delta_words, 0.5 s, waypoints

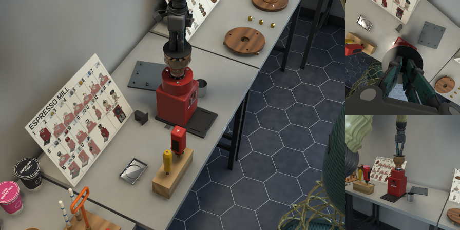R 13 1075 1273, 0 100 1, 21 -1 98, 14. Base. Camera 1452, 0 75 66, 100 0 0

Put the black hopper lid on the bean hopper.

R right 1 down 9 close 5 B500500500
